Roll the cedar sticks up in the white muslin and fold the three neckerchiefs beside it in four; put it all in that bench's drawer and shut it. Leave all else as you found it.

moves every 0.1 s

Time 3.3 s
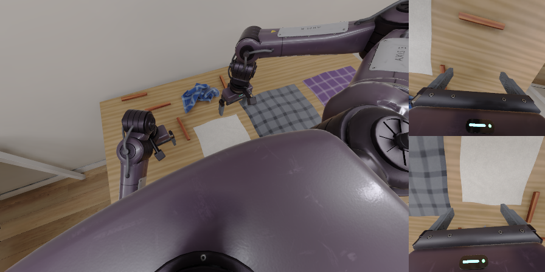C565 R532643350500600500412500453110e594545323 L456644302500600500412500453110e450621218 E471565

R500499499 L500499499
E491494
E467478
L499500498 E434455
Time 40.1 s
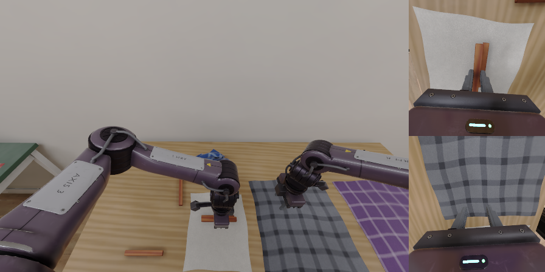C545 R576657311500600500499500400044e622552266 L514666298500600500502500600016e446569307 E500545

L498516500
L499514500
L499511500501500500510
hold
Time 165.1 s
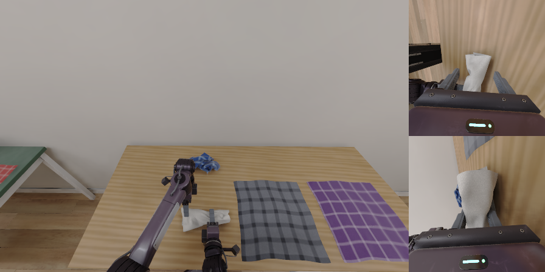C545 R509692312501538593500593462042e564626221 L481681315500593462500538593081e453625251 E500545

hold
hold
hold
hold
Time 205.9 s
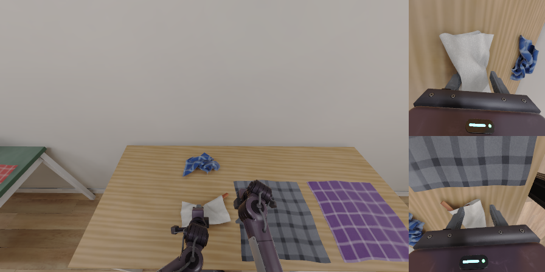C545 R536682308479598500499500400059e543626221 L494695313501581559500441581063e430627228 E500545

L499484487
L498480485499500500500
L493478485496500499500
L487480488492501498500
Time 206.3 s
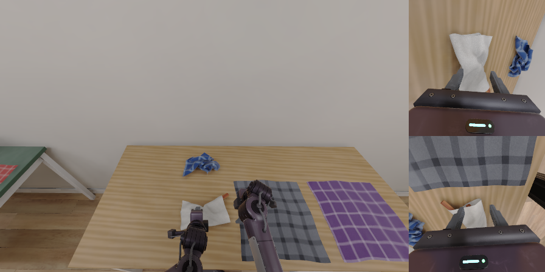C545 R536682308479598500499500400059e543626221 L492686307501583556500444583063e426625226 E500545

L480488496487501496500
L476495503484502494500
L473497505484502494500e522497464
L473498504485502495500e542500467
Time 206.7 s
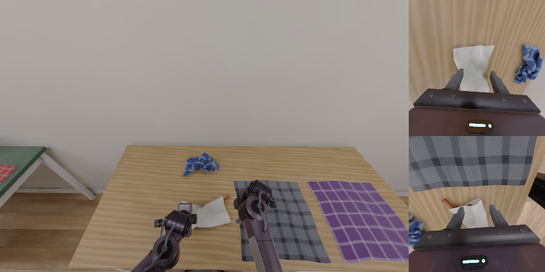C545 R536682308479598500499500400059e544626221 L483683308509593537499463593063e426623215 E500545

L483500500490501497500e526501486
L494500499e498501502
Le483500509
Le482499511
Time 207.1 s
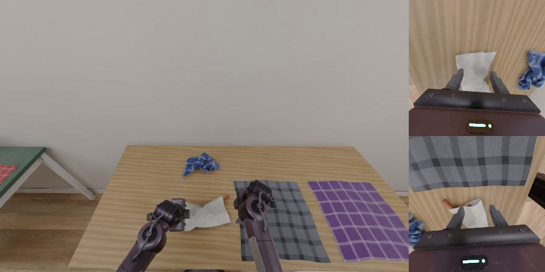C545 R536682309479598500499500400059e543626221 L478683308512595528499472596063e428623213 E500545

Le483499512
Le484499513
Le485499514
Le485498515
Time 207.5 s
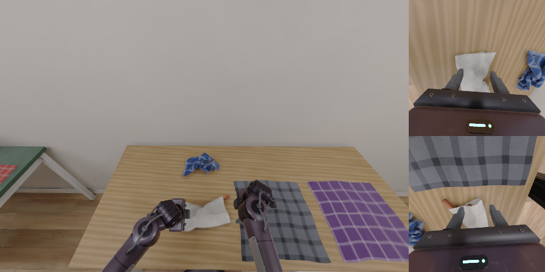C545 R536682308479598500499500400059e544626221 L478683308512595529499471596063e420623219 E500545

Le485498516
L500499499e485497518
Le485496520
Le485495521
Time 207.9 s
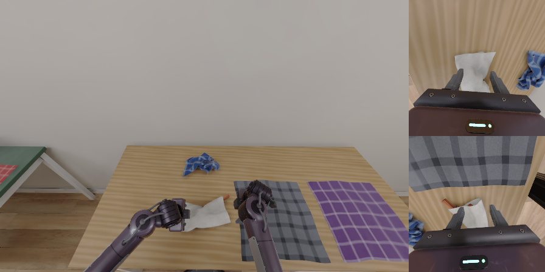C545 R536682308479598500499500400059e544626221 L478683308512595529499471596063e413621227 E500545

Le486495523
Le486493524
Le486491526
Le486490527
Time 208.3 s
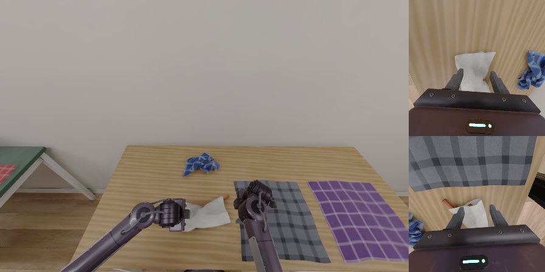C545 R536682308479598500499500400059e544626221 L478683308512595529499471596063e405617238 E500545

Le487489527
Le488487528
Le490486529
Le491485529
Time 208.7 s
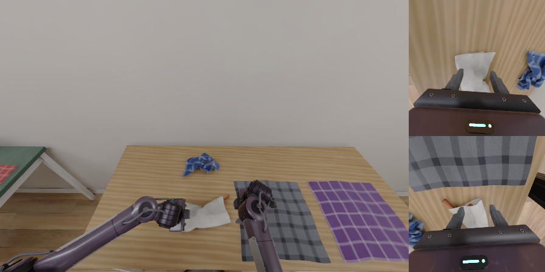C545 R536682308479598500499500400059e544626220 L478683308512595529499471596063e399611250 E500545

Le492484528
Le494483528
L498500499498500500497e495483525
L488499501492501498500e495486516
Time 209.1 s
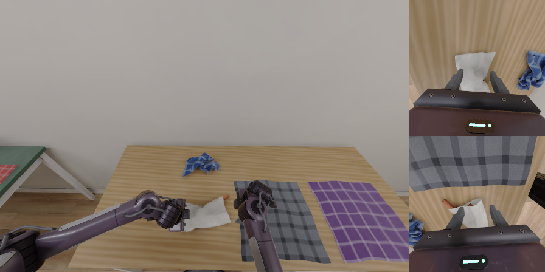C545 R536682308479598500499500400059e544626220 L478683308512595528499472596063e396604262 E500545

L478498503486502496500e493489508
L474497504484502495500e493490506
L475496504485501495500
L483497502489501496500
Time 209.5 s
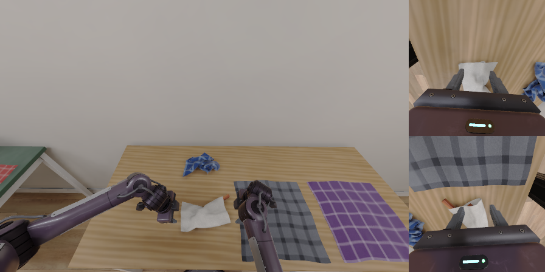C545 R536682308479598500499500400059e544626220 L467682310519598507500493600060e393599265 E500545

L490498500493501498500
L496498500
L500499500499500500500
hold
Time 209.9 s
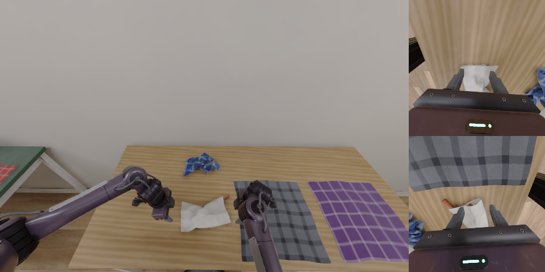C545 R536682308479598500499500400059e544626220 L464682310521598500501500600060e393598266 E500545

hold
R500500501500502500500 L501500500500498501500
R499501503500504499497 L503501501500495501497
R496503505499508498500 L505503503499490501500
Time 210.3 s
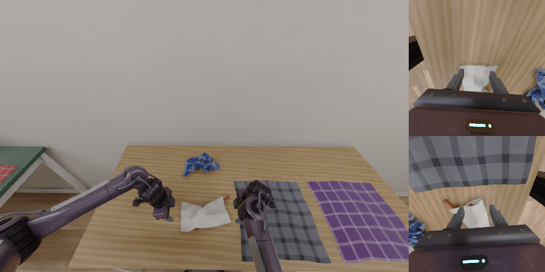C545 R536682309479598501497500400059e544626221 L465682311521598500498500600060e394599266 E500545

R495504507499511498500 L506505505499486502500
R494504509499513498500 L507505507499484503500
R493504510498515498497 L507505508498483503497
R493504510499515497500 L507506508498483502500
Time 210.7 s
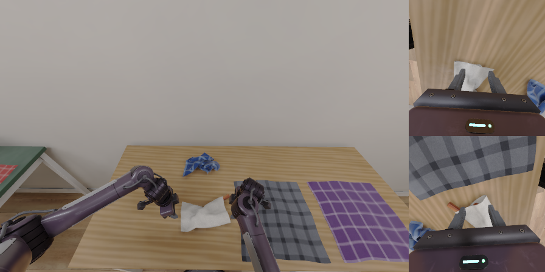C545 R533684312483598502479498402053e545627225 L467684313517598502477502597054e398602268 E500545

R493505510499515497497 L507506507499483502497
R493505509498515498500 L507506507499483503500
R492504510499515498497 L507506507498482503497
R492504510499514498500e494500520 L507505507498482503500
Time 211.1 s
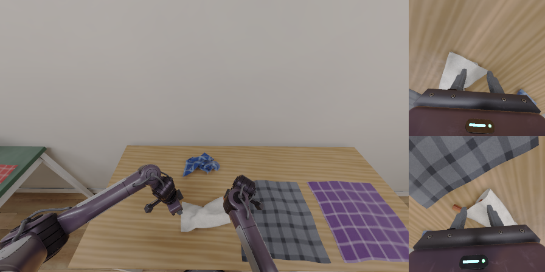C545 R529686318488599503454497411047e545627231 L470688318512599503448504585048e404605270 E500545

R493504509498513498500e494499519 L506505506499484503497
R496502505499508498500e499499509 L504503503499491501500
R500500500500503499500e504500500 L502500500500497500500
Re505502496
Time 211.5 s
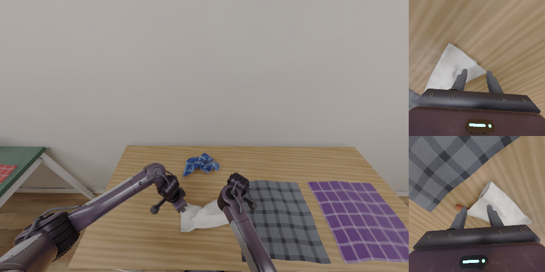C545 R527688320491600503442497418047e545627235 L472690319510599503435504576045e408607271 E500545

R500499498500500500497 L500499498500500500497
R498501503500504500500e502500502 L502501502499495501500
R495504508499511499500 L505504506499488502497
R494505510499514498500 L507506507499483503500
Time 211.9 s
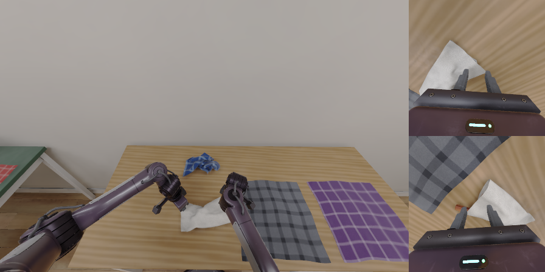C545 R526689322492600503436497423044e546627236 L473690321508600503429503570039e410608272 E500545

R493504510499514497497 L507507507498482503497
R492504509498515497500 L507506507498483502500
R492504509499515498497 L507505506498483502500
R494502506499510499500e497498511 L505503503499488502500
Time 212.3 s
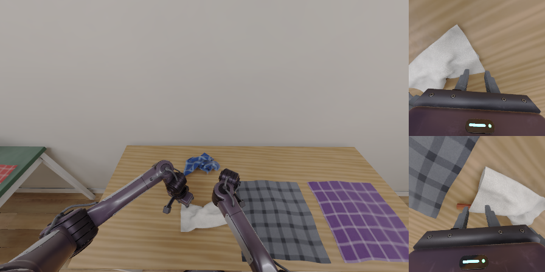C545 R522691327497600502420498440038e544626243 L476693324504600501412502548036e418610274 E500545

R498500501500504499500e505500503 L502501500
Re507501499
Re505501498
R500500501500502500497 L501500500500497500497
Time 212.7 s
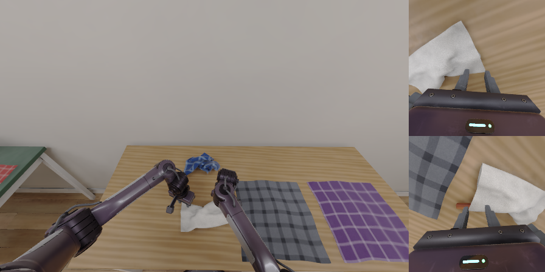C545 R522691327498600502418499443038e547627243 L476694324503600501411502545036e419611274 E500545

R497502504499507499500e499499509 L503503503499491501500
R494503506499510499497e498498512 L505504505499488502500
R496503505499508499500 L505502504499491502500
R498501502500504499500 L503501502500495501500
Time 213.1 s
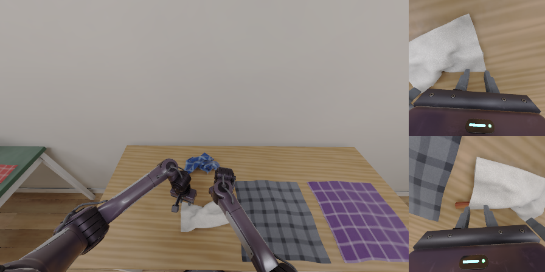C545 R520692330499600500412500452032e546626246 L477695326501600500405500533034e423611276 E500545

hold
hold
L500499498500500500500
L500499499
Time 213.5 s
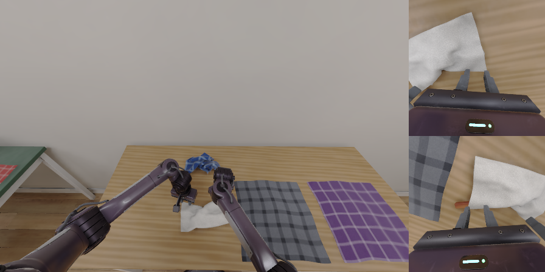C545 R520692330500600500411501454032e546626246 L478696326500600500405500530033e424612276 E500545

hold
hold
hold
hold
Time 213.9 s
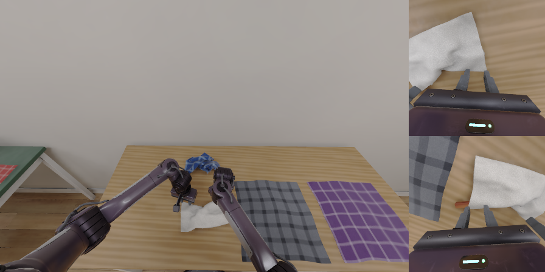C545 R520692330500600500411500454032e546626246 L478695326500600500405500530033e423611276 E500545

R500503499500501500500 L499504499500498500500
R500507499 L498509500500496500500
R500510498500501500500 L499512500500495500500
R500510498 L499512501500494500500
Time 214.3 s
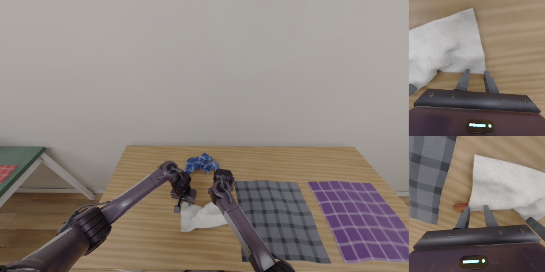C545 R520696330500600500411500455032e545626246 L477700327500600500403500524033e424612275 E500545

R500509499500501501500 L500510500
R500506499 L501507499
R500504498500500500500 L501504499
R501502499 L500502499
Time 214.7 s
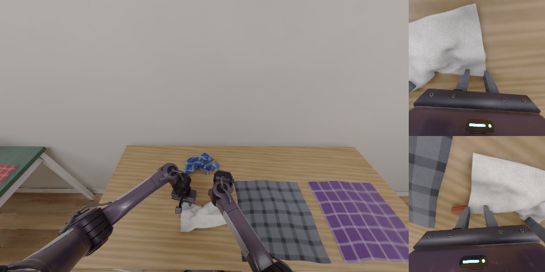C545 R520699330500600500410500455032e543626246 L477703327500600500402500522033e425612275 E500545

Re503500502
R500500499 L500501499500499500497
L500501499500499500490
L500501499500500500497
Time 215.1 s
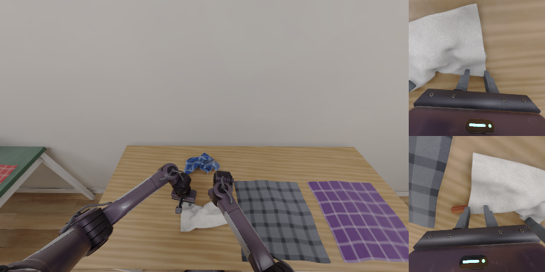C545 R519699330500600500410500455032e544626246 L477703328500600500402500521033e425612275 E500545

hold
hold
L500501498500500500509
hold
